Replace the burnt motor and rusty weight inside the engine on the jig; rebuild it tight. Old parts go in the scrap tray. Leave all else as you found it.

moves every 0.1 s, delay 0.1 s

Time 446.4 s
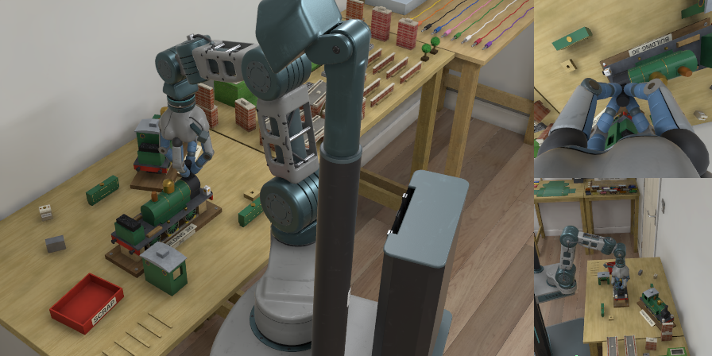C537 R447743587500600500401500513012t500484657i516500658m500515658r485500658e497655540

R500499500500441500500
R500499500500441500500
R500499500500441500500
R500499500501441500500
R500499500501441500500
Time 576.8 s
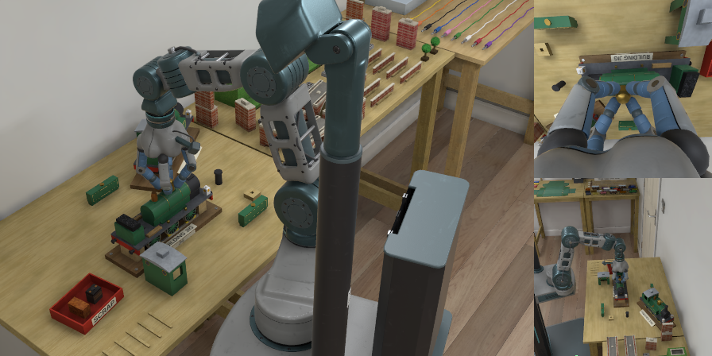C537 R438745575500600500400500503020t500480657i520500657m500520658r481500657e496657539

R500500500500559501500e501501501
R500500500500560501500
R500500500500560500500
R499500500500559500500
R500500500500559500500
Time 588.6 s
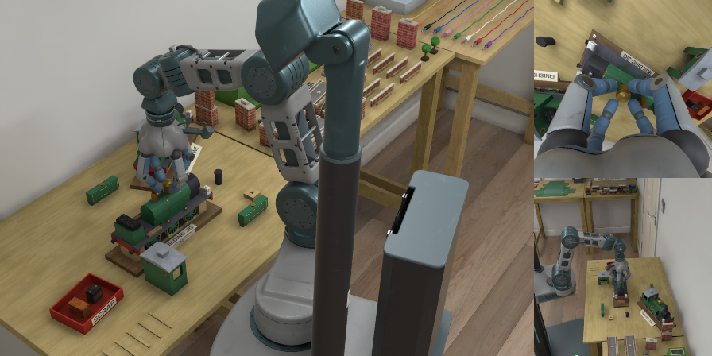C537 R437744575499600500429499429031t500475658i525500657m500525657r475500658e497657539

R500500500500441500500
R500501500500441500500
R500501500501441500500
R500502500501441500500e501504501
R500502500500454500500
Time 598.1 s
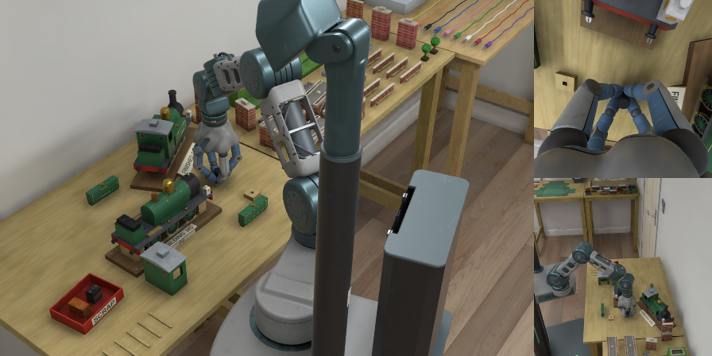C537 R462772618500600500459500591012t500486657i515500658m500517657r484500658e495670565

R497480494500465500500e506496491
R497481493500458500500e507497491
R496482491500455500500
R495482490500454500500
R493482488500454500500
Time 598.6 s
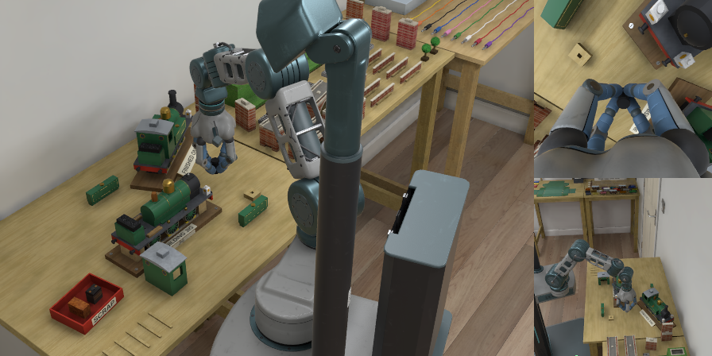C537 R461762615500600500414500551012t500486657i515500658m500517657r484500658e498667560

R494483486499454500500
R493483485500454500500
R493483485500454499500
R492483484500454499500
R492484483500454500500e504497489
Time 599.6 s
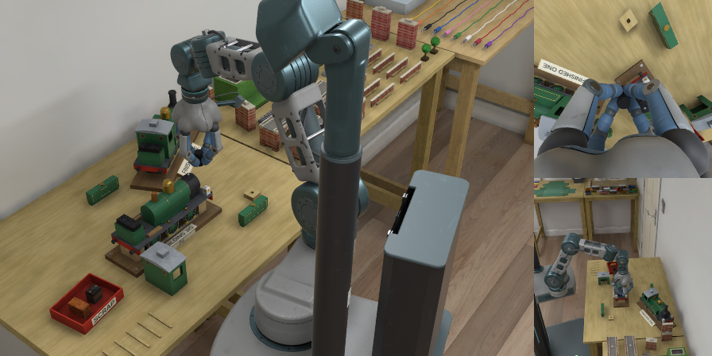C537 R453745599500600500455500411012t500486657i515500658m500517657r484500658e501661548

R493490485500454500500
R493491485500455500500
R493493485500457500500
R493496485500466500500
R494502487500478500500
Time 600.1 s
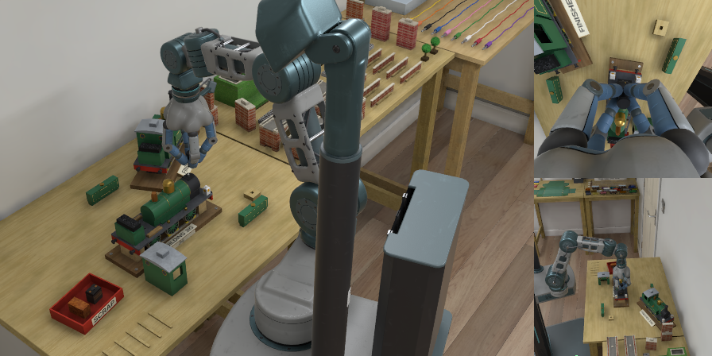C537 R449740591500600500534500406012t500486657i515500658m500517657r484500658e502659544

R496504491500489500500t500509496
hold
hold
hold
R500501500
R499502501
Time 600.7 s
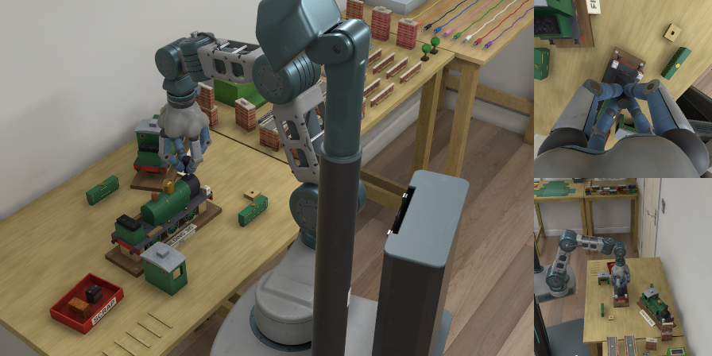C537 R447741587500600500553500415012t500486657i515500658m500517657r484500658e502659543

R499504501
R499505501
R500505500
R500505500
R500505500
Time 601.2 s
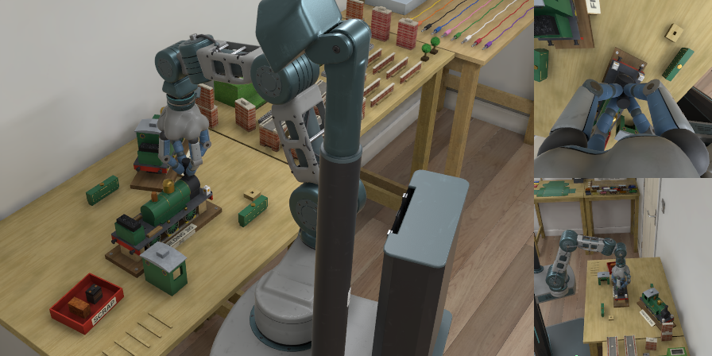C537 R447743588500600500553500415012t500486657i515500658m500517657r484500658e501659543

R500504500
R500500500
hold
R499500500
hold
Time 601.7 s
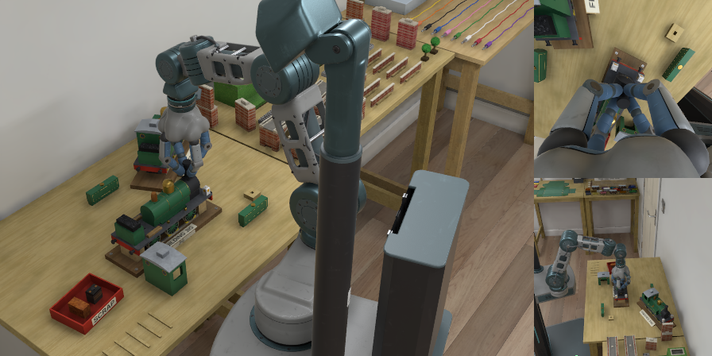C537 R447744588500600500553500415012t500486657i515500658m500517657r484500657e501659543

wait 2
R499500500500507500500
R499500500500517500500
R499500500500529500500
R499501500500539500500
R499501500500550500500
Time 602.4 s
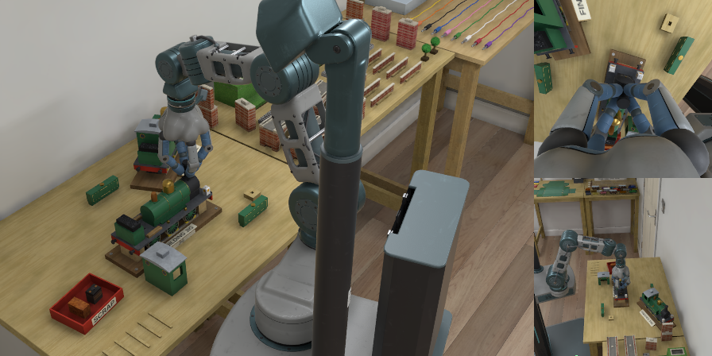C537 R447744588500600500533500406012t500486657i515500658m500517657r484500657e501659543

R499501500500559500500t500508496i484500491
R499501500500563500500
R499501500500563500500
R499501500500563500500e499501501
R499501500500563500500
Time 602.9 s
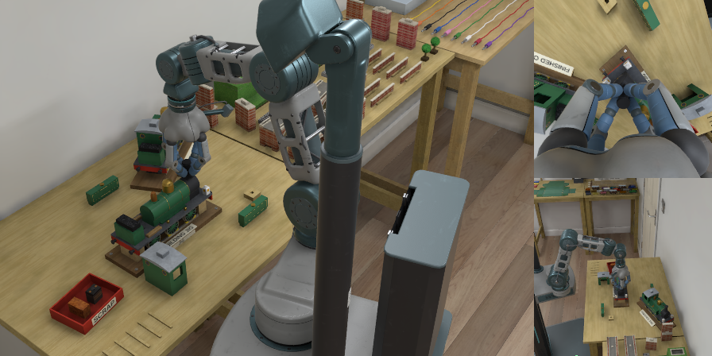C537 R447744588500600500438500422012t500486657i515500657m500517657r484500657e500658543

R499501500500563500500
R499501500500563500500
R499501501500563500500
R499502501500563500500
R499501501500564500500e499501501
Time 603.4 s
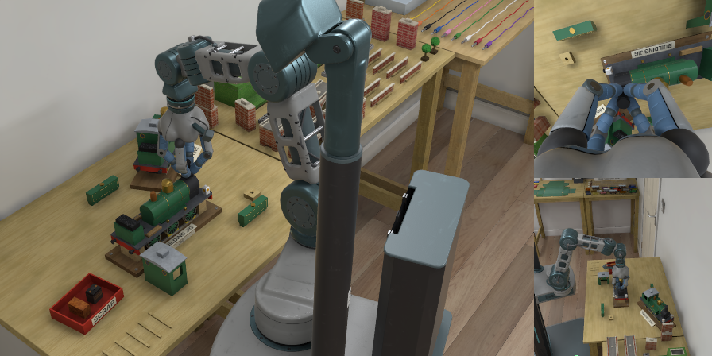C537 R447744587500600500402500521012t500486657i515500657m500517657r484500657e500657542

R500501501500564500500
R501502501500563501500
R500501502500563501500
R500501502500564500500
R500501502500564500500
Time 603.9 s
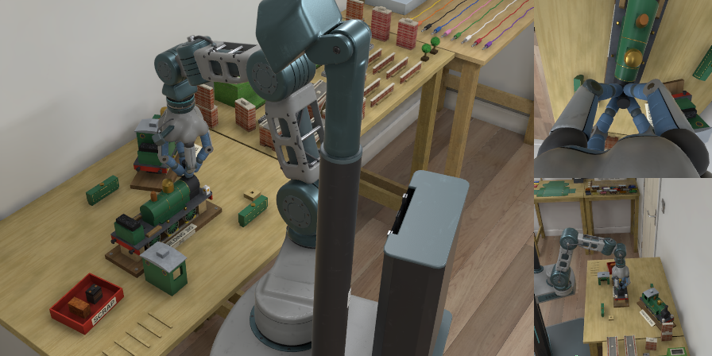C537 R447744587500600500477500597012t500486657i515500657m500517657r484500657e499657542

R500501502500563500500e500500501
R500501501500563500500
R500501501500564500500
R500501501501564500500
R500501501501563500500
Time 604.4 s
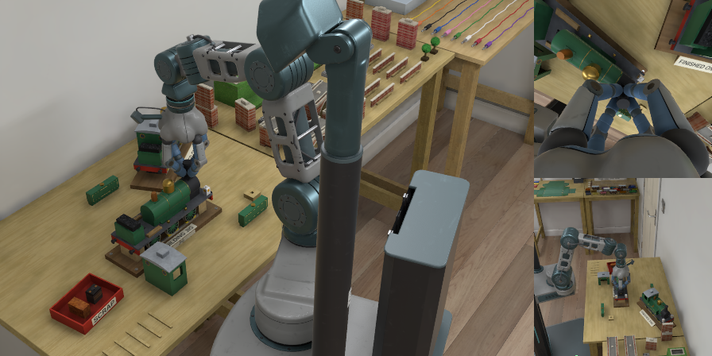C537 R447744587501600499578500562012t500486657i515500657m500517657r484500657e498656542

R500501501500562500500
R500501501500562500500e500500500
R500500500500559500500
R500500500500538500500
R500500500500515500500
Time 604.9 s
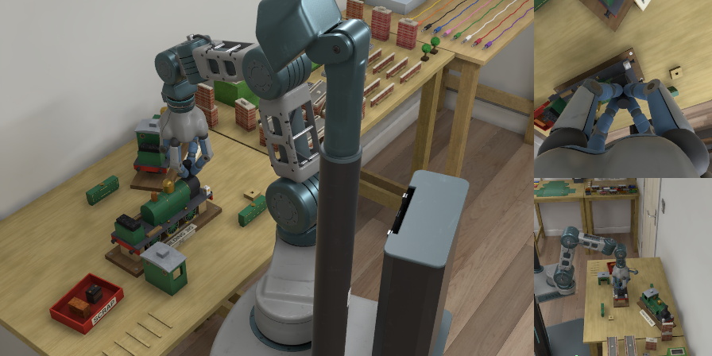C537 R447744588500600500591500459012t500486657i515500657m500517657r484500657e497656541

hold
hold
R499500499500497500500t500506497i488500493m500488494r512500494
R500500499500492500500t500502499i496500498m500496498r504500498
R500500500500482500500t500499500i501500500m500501500r499500500
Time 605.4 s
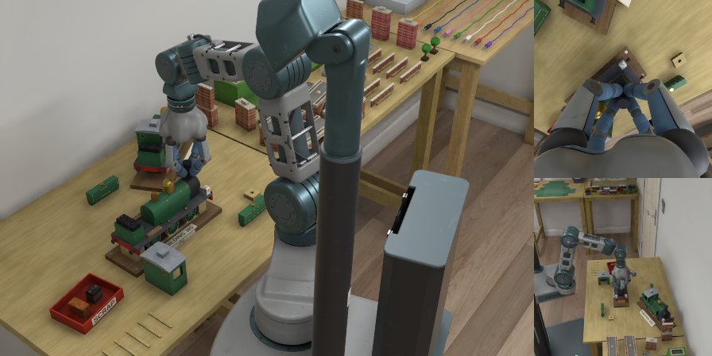C537 R447744588500600499585500448012t500486657i515500657m500517657r484500657e497656541

R500500500500470500500t500497500i503500500m500503500r497500500
R500501500500457500500t500495500i505500500m500505500r495500500
R500501500500447500500t500494500i506500500m500505500r495500500
R500500500500442500500i504500500m500502500r497500500
R500499500500441500500r499500500
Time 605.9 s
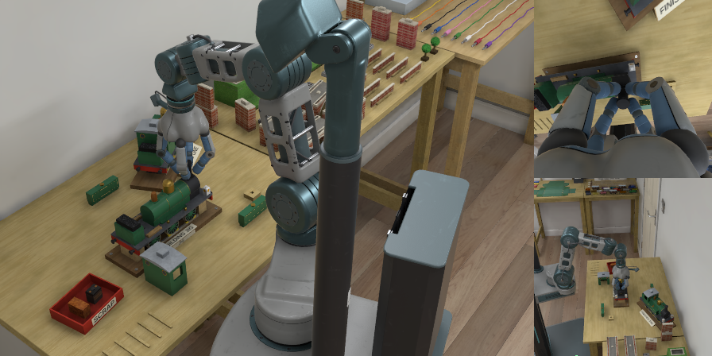C537 R447744588500600499600500506023t500480657i520500658m500522658r479500658e497656542

R500499500500441500500m500499500
R500500500500441500500m500499500e504503502
R500500500500441500500
R501500500500441500500
R500500500500441500500
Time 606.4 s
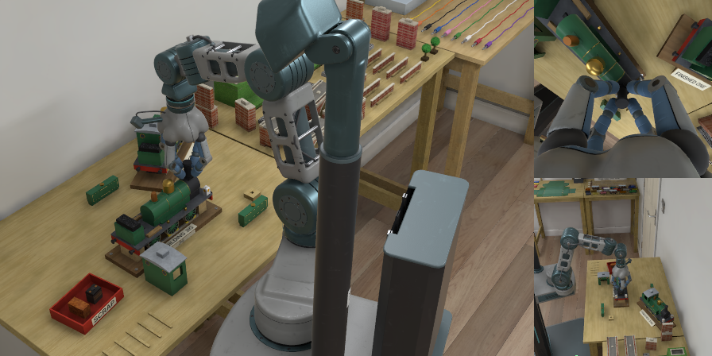C537 R447744588501600500544500590025t500478657i522500658m500522658r478500658e498657542

R499500500500441500500
R500500500499441500500
R500500499499441500500
R500500500500441500500
R500499500500441500500
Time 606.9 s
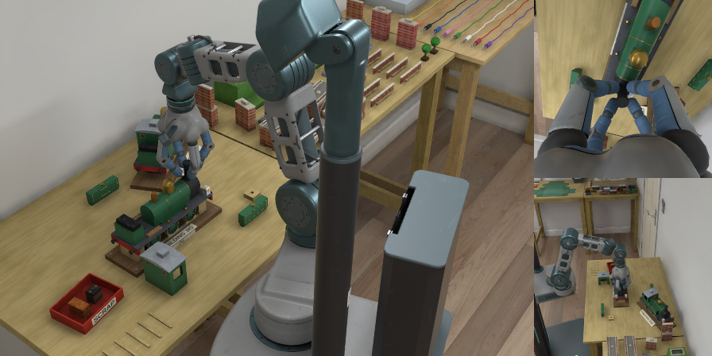C537 R447744587500600500443500582025t500478657i522500658m500522658r478500658e499657542

R500500500500441500500e503503502
R500500500500440500500
R501500500500441500500
R500500499500441500500
R499500499500441500500
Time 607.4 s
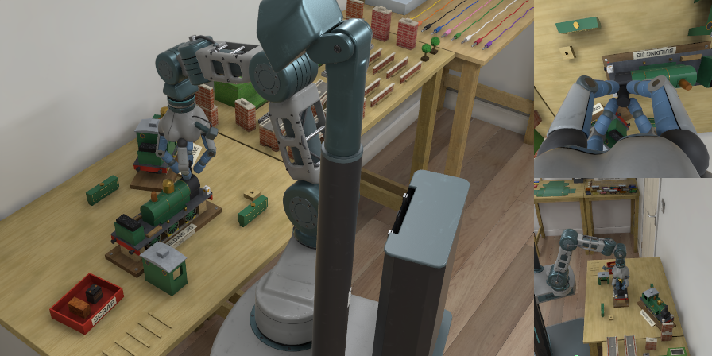C537 R447744587500600500400500490025t500478657i522500658m500522658r478500658e500658543

R500499500500441500500
R500500500500441500500
R500500500500441500500
R500500500500441500500
R500499500500441500500e503504500
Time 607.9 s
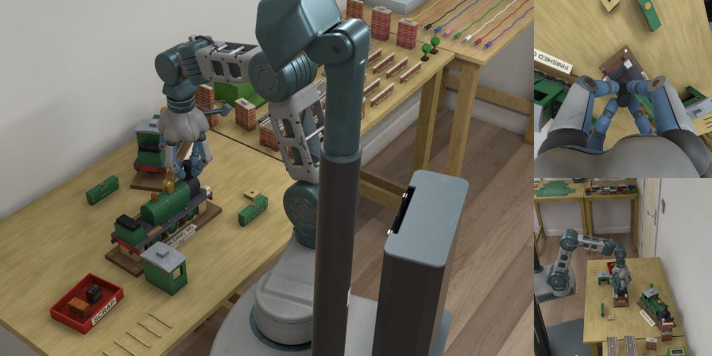C537 R447744587500600500460500409025t500478657i522500658m500522658r478500658e500658543

R500500500500440500500
R501500500500444501500
R500500500500464501500
hold
hold
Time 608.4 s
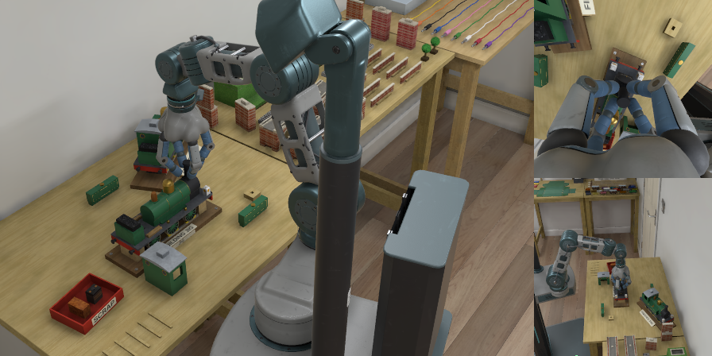C537 R447744587500600499550500413025t500478657i522500658m500522658r478500658e501659543

hold
Rt500505500i495500500m500495500r506500500
R500500500500502500500
R500500500500505500500t500505500i495500500m500495500r506500500
R500500500500508500500t500505500i494500500m500495500r506500500
R500500500500516500500t500505500i497500500m500499500r501500500
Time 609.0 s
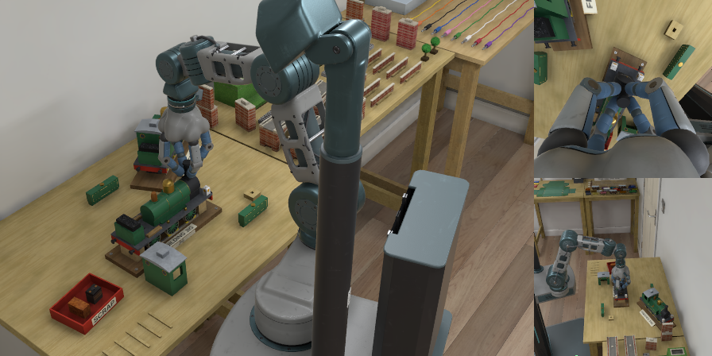C537 R447744587500600499549500413016t500483658i518500658m500518658r483500658e501659543

R500500500500526500500t500503498i495500497m500495497r505500497
R500500500500540499500t500506496i489500494m500489494r511500494
R499500499500552499500t500509494i484500491m500483491r517500491
R499500500500558500500
R500499500500559500500m500485492
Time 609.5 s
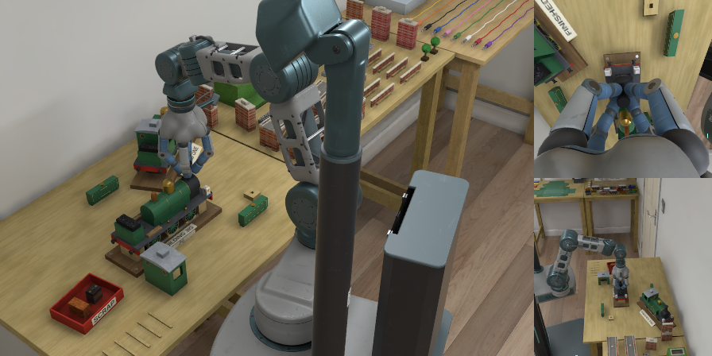C537 R447744587500600500494500400012t500485657i516500658m500516657r484500658e500658543

R500499500500559500500r515500492e502501500
R499500500500560500500
R500499499500560500500
R499499500500559500500
R499499500500559500500
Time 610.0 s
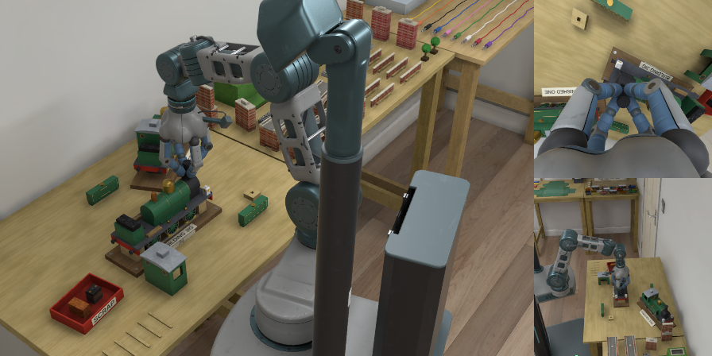C537 R447744587500600500410500457012t500485657i516500657m500516657r485500657e500658543

R500500500500560500500
R500500500500560500500
R499499500500559500500e500501500
R499499500500559500500
R500500500500559500500
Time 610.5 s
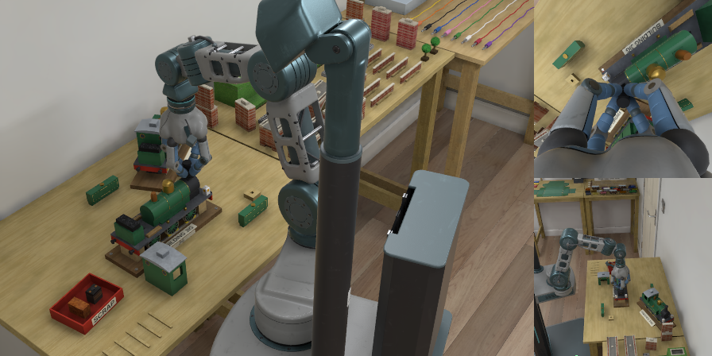C537 R447744587500600500418500558012t500485657i516500657m500516657r485500657e500657542

R499500500500560500500
R500500500500560500500
R500500501500559500500
R500500501500559500500
R500499501500559500500e501500501
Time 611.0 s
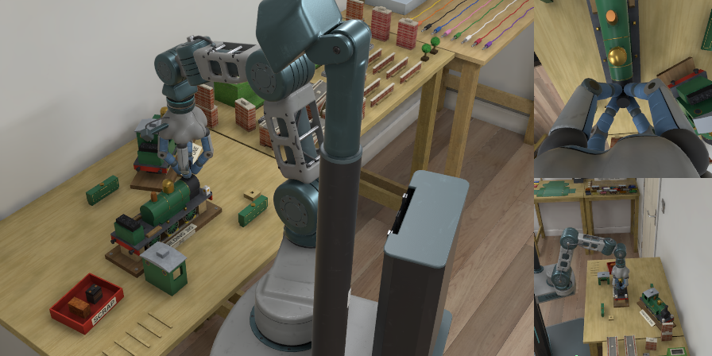C537 R447744587501600500511500599012t500485657i516500657m500516657r485500657e499657542

R500499500500560500500
R500500500501560500500
R500500501501560500500
R500499500500559500500
R500500500500559501500
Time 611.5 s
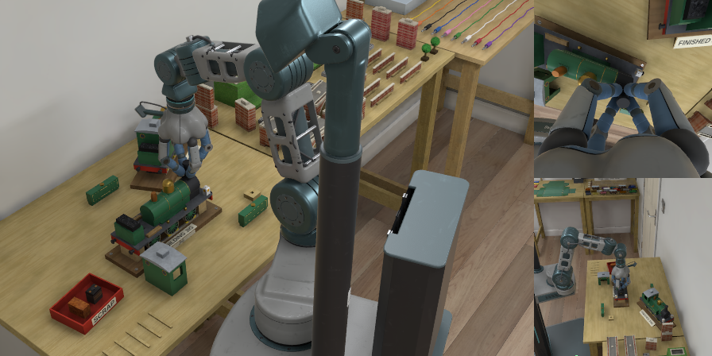C537 R447744587501600500592499539012t500485657i516500657m500516657r485500658e498656542

R500500500500559500500e500500499
R500499500500556500500
R500500500500536500500
hold
R500499500500502500500
